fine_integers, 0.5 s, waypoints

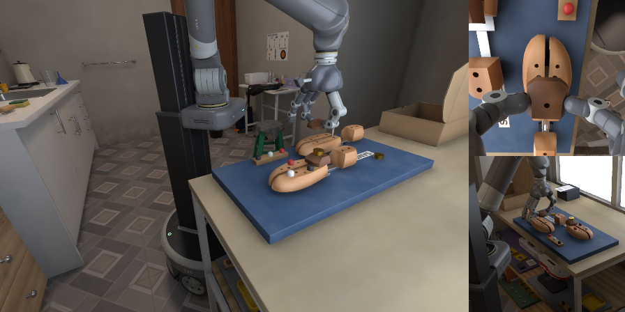R 494 -144 122, 0 1 -100, -72 69 1, 41, tips 0 -33 159, 30 96 176, 0 31 160, -30 95 176. Base. Camera 498 -854 343, -34 83 -43, 93 36 -5
49419,-14395,12171,-12278,28867,142,4099,0,-3325,15853,3035,9578,17597,0,3104,16047,-3034,9525,17585,0,0,0

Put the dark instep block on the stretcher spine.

54292,-8858,11863,-12637,28596,151,2655,0,-2665,15618,3034,9539,17615,0,2087,15714,-3034,9535,17577,-1,-1,2
